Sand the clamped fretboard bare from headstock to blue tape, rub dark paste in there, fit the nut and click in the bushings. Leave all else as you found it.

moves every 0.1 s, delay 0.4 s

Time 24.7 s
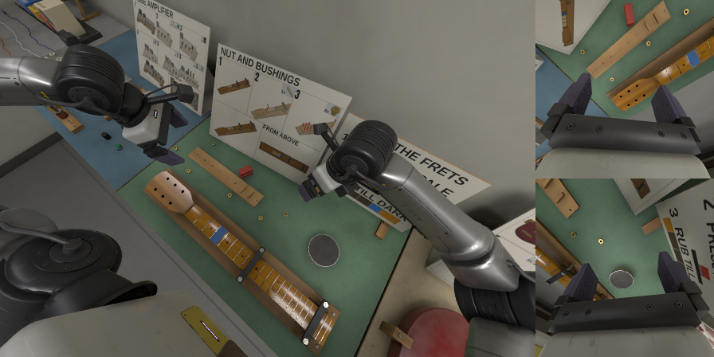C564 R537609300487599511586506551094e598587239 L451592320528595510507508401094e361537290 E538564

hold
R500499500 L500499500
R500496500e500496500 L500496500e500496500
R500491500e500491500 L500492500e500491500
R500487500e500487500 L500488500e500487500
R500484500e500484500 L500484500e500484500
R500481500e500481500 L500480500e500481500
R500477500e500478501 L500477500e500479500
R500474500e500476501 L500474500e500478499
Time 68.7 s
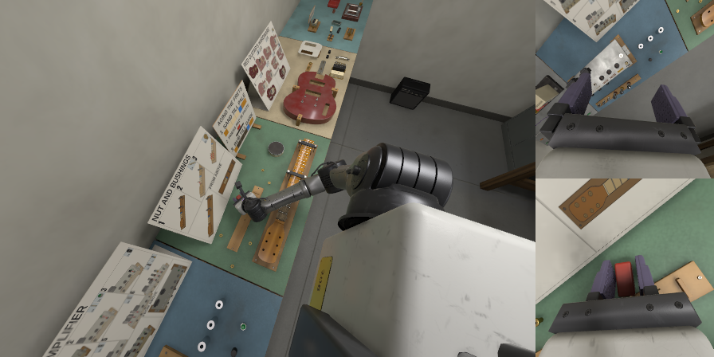C566 R466719319449570551570500571034e561653317 L437594156482595524593508537094e492539078 E431566

R501484500500499500500
R503477498499498499500
R511469495498495498500
R519464492498493497483
R530468488498491496500
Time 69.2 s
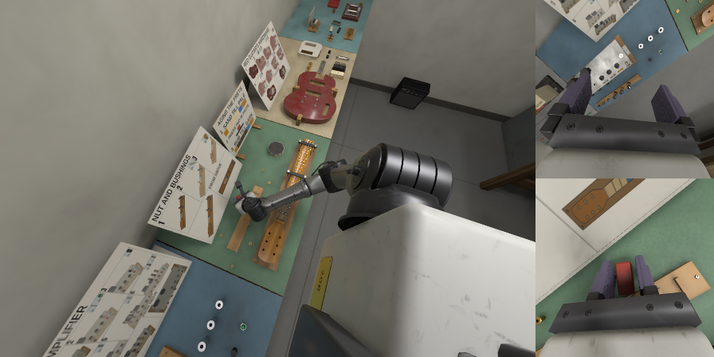C566 R466717319449570551570500571034e561652318 L437594156482595524593508537094e492539078 E431566

R538476483497490495500e531478518
R544486480497490495500
R545494480497490496500
R546501480497491496500
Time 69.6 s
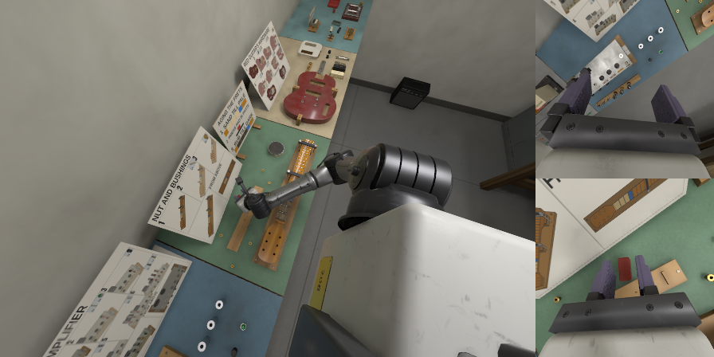C566 R471704317448572546565499576034e567647325 L437594156482595524593508537094e492539078 E431566

R547505480497491496500
R547509480497491496500
R545512481498492496500
R544515481498494497500
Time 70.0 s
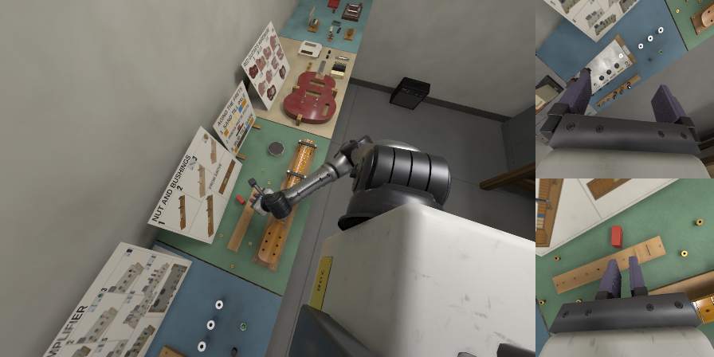C566 R489697309447577534553499585017e581637332 L437594156482595524593508537094e492539078 E431566

R543517481498496498500
R542519483
R538519485
R527516489
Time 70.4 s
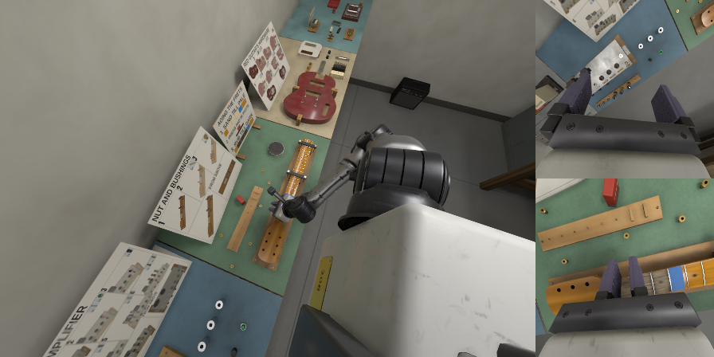C566 R509700300448582525542499591017e592629335 L437594156482595524593508537094e492539078 E431566

R516512493
R507507497
hold
hold
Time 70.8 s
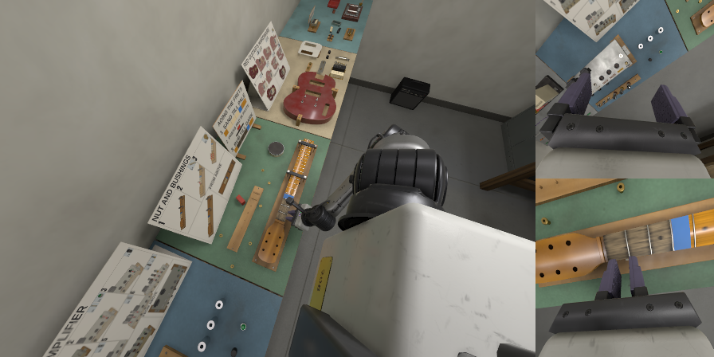C566 R527708293448583521538500592017e600626331 L437594156482595524593508537094e492539078 E431566

hold
R500502501499500498497
R499505501498499495500
R498508501497499491500
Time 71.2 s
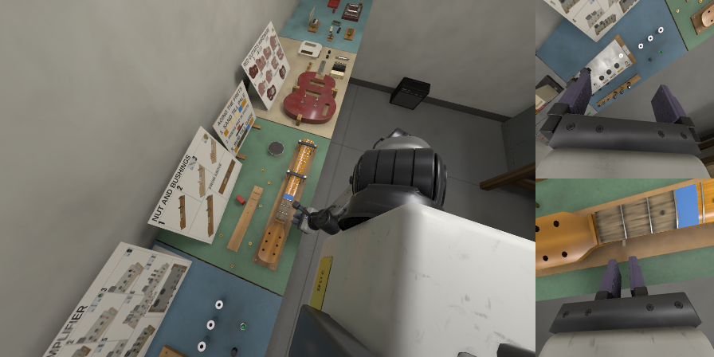C566 R532711291448583521538500592017e602626329 L437594156482595524593508537094e492539078 E431566

R498511502495499488500
R498512502494499486500
R498511502494499485500
R497509501494499484500
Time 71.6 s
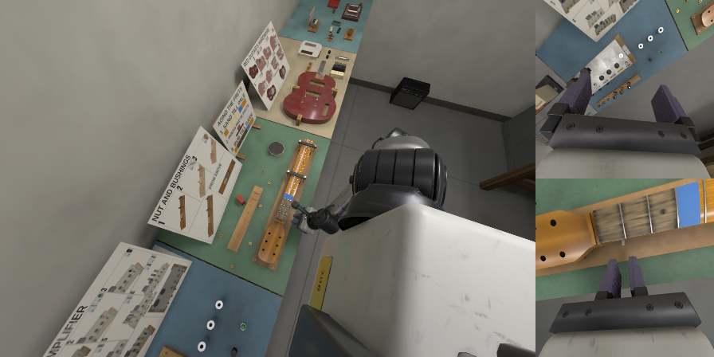C566 R531712291451585520538500593017e601626330 L437594156482595524593508537094e492539078 E431566

R496507501494499485500
R495505502494499486500
R495505503495499488500
R493504503497500493500
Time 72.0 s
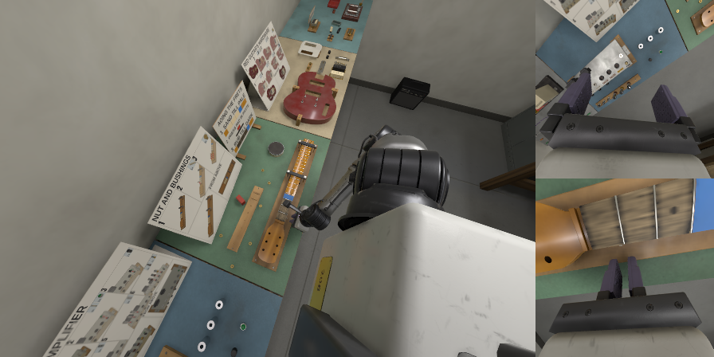C566 R531717292469594512537500593014e594629334 L437594156482595524593508537094e492539078 E431566

R493503502
R496502501
R498501501
hold
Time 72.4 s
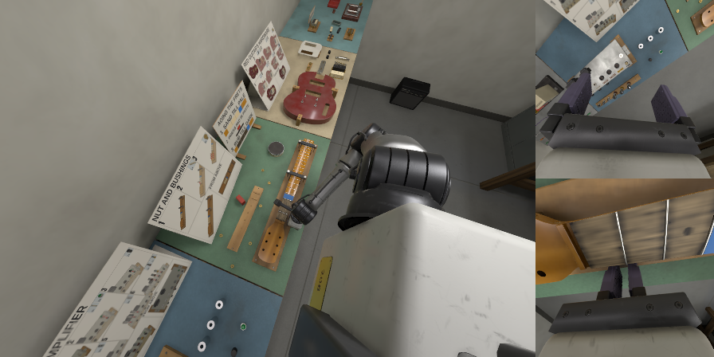C566 R528720293490599504535500594014e584631337 L437594156482595524593508537094e492539078 E431566

hold
R499499500500500500487
hold
hold
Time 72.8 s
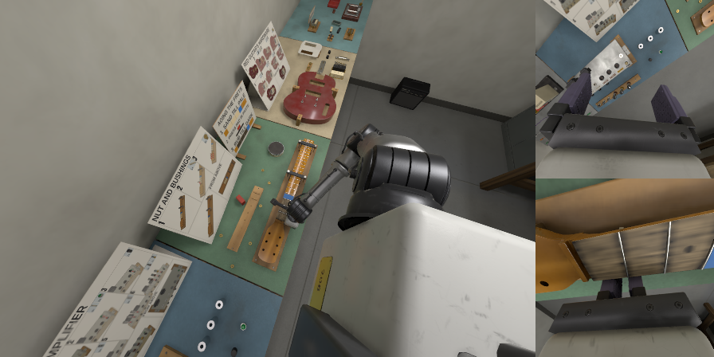C566 R527721294491600503535500594013e583632337 L437594156482595524593508537094e492539078 E431566

hold
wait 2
R499500500
hold
hold
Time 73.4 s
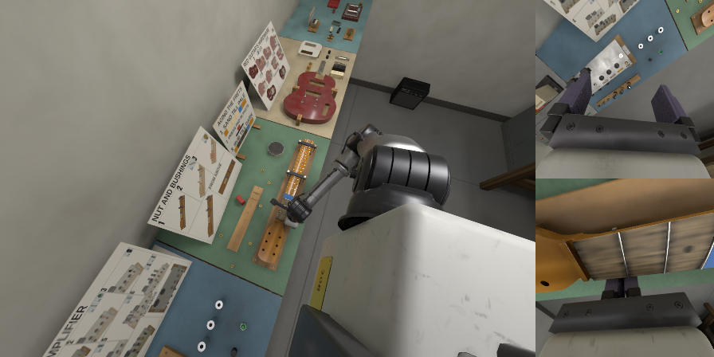C566 R526721294491600503535500594005e583632337 L437594156482595524593508537094e492539078 E431566

hold
R502500499
R505500498e506500497
R510500496
R515500494
R516500494
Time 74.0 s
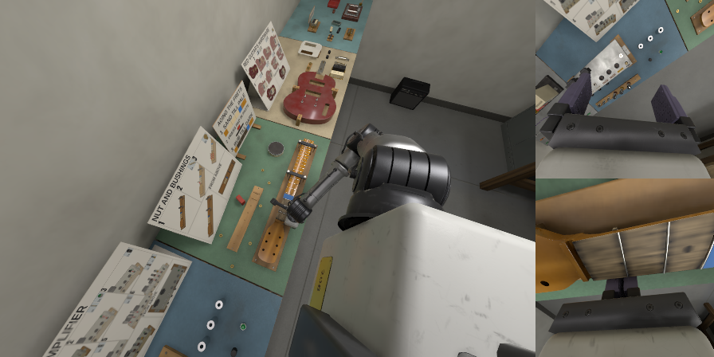C566 R526721294491600503535500594004e583632337 L437594156482595524593508537094e492539078 E431566

R516500494
R511500496
R507500498
R503500499
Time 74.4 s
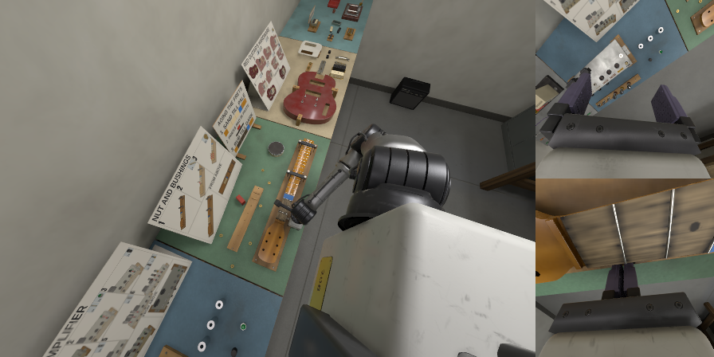C566 R531721292491600503535500594004e586631336 L437594156482595524593508537094e492539078 E431566

hold
hold
hold
R500500500500500500515
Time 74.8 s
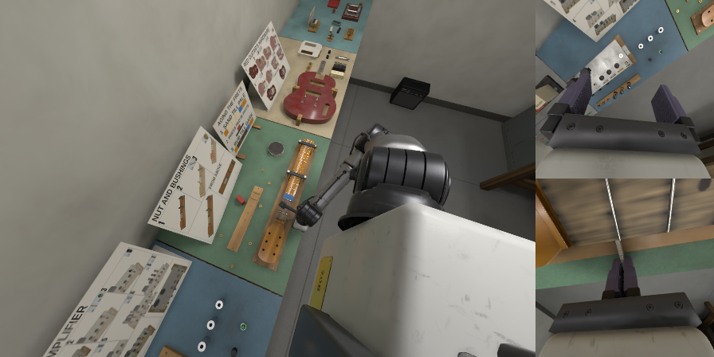C566 R536721290491600503535500594004e589630336 L437594156482595524593508537094e492539078 E431566

hold
hold
hold
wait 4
R500500500501500501500
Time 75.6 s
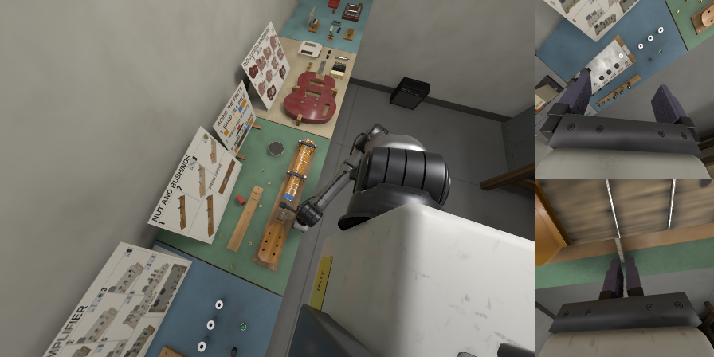C566 R536721290491600503535500594014e589630336 L437594156482595524593508537094e492539078 E431566

R499499500502500503500
R498498501502500507500
R496497502504500511500
R495496503506500514500
R494496501506500515500
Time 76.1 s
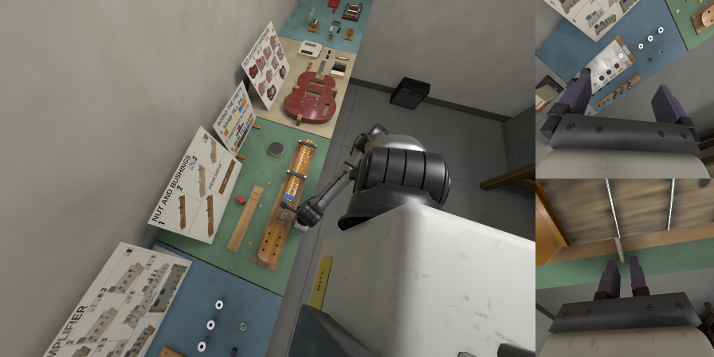C566 R536721290490599504535500594019e589630336 L437594156482595524593508537094e492539078 E431566

R494496502506500515500
R493496503506500515500
R494496502506500516500
R494495502506500516500
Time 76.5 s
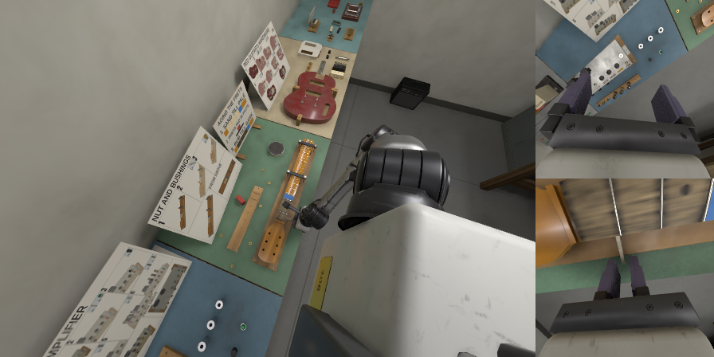C566 R534719291473596510535500594019e593629334 L437594156482595524593508537094e492539078 E431566

R494495502506500515500
R492495503506500516500
R493495503506500516500
R494495502506500515500
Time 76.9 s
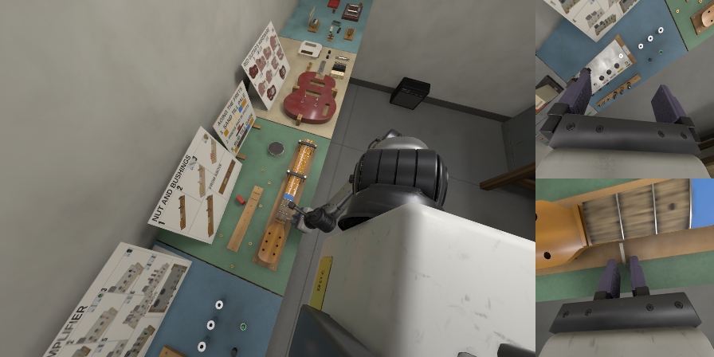C566 R531717292450584519535500594019e601628328 L437594156482595524593508537094e492539078 E431566

R494496503505500512500
R496497501503499508500
R498498501502499505500
R499499500501500502500
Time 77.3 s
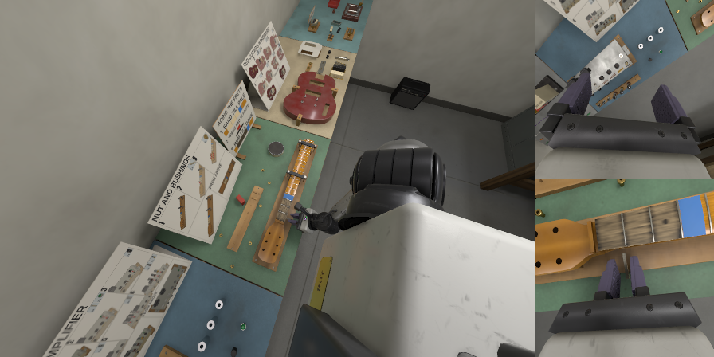C566 R528715293434571525535500594019e605629324 L437594156482595524593508537094e492539078 E431566

hold
hold
hold
R498503501
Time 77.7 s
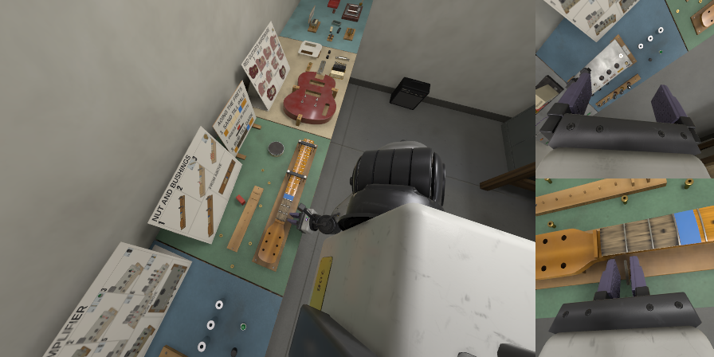C566 R527714294426562527535500594019e606630321 L437594156482595524593508537094e492539078 E431566

R497506502
R498506501
R500505500
hold
R500501500
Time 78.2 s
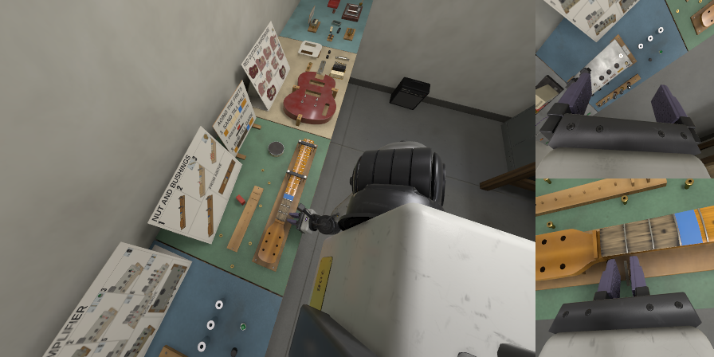C566 R526715294426562528535500594019e605631320 L437594156482595524593508537094e492539078 E431566

hold
R500500500500500500481
hold
hold
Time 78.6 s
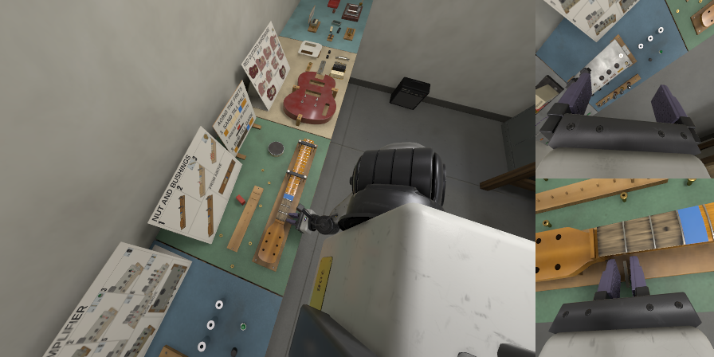C566 R526717294426562528535500594019e605632319 L437594156482595524593508537094e492539078 E431566

hold
hold
hold
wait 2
R502497499
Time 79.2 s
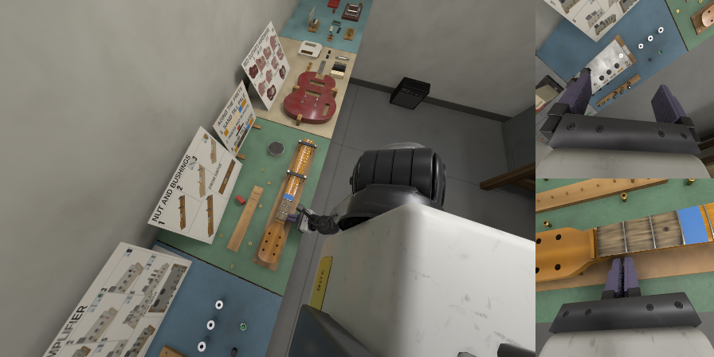C566 R526717294426562528535500594004e605632319 L437594156482595524593508537094e492539078 E431566

R503493498
R503483499
R499472500
R494461499
R488458497
R476474495
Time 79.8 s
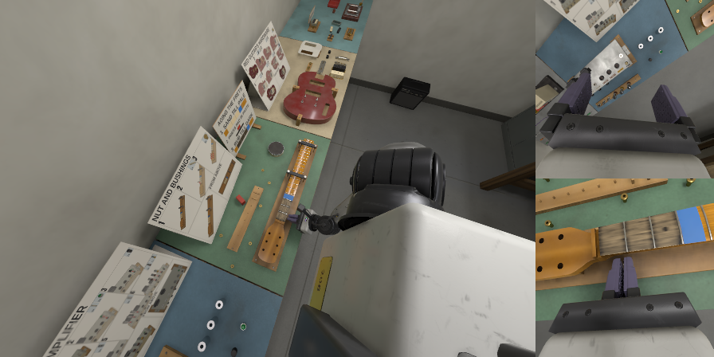C566 R527715294426562528535500594004e606631320 L437594156482595524593508537094e492539078 E431566

R467495493
R471510492
R483516495
R493514499
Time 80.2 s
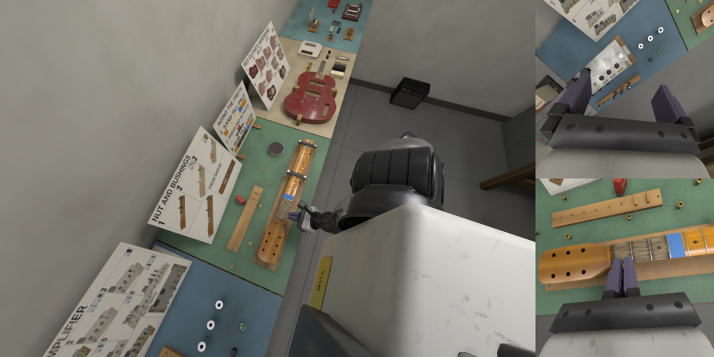C566 R524700293427562527535500594004e608624325 L437594156482595524593508537094e492539078 E431566

R498508500
R500504500
hold
hold
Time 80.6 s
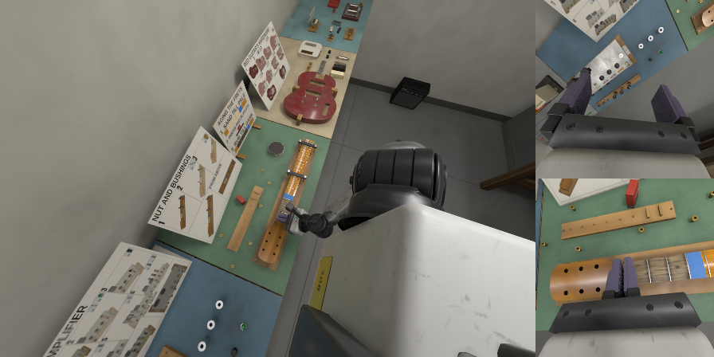C566 R513702290426562528535500594004e603632321 L437594156482595524593508537094e492539078 E431566

hold
R500501500
R500502500
R500503500
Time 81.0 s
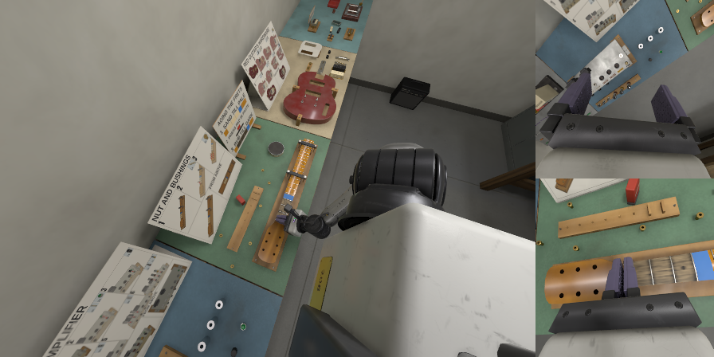C566 R513704290426562528535500594004e602634320 L437594156482595524593508537094e492539078 E431566

R500504500
hold
R501501501
hold
R501501502
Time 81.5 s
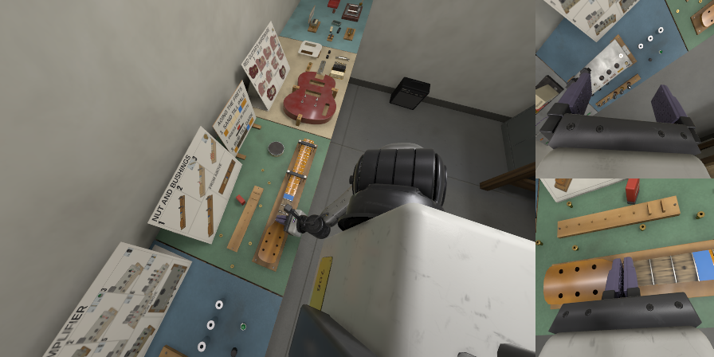C566 R513705290426562528535500594004e602634320 L437594156482595524593508537094e492539078 E431566

R500502501
R500502501
R500502500
R501502500
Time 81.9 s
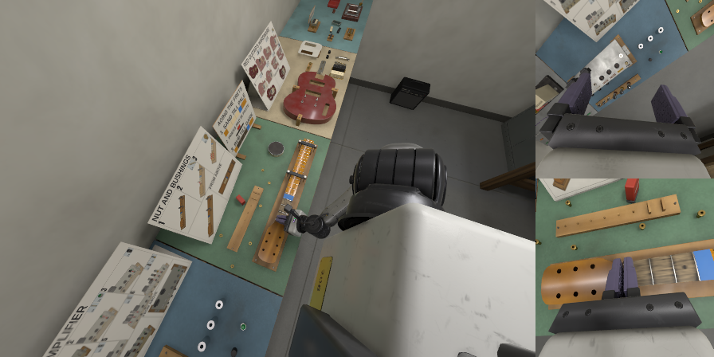C566 R513706290426562528535500594004e602634320 L437594156482595524593508537094e492539078 E431566

hold
hold
R500501500500500500510
hold
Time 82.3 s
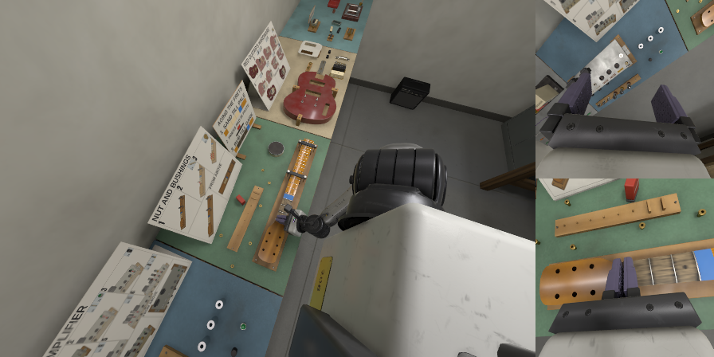C566 R513707291426562528535500594004e602634320 L437594156482595524593508537094e492539078 E431566

hold
hold
hold
hold
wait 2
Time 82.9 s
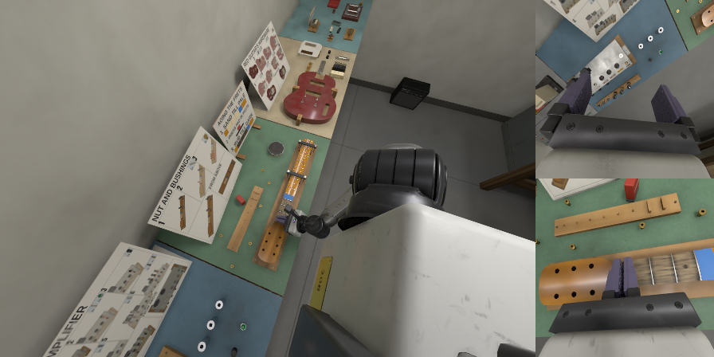C566 R513707290426561528535500594004e602634319 L437594156482595524593508537094e492539078 E431566

R501497502
R500493501500500499517
R495487497500499498500
R488483492499497495500
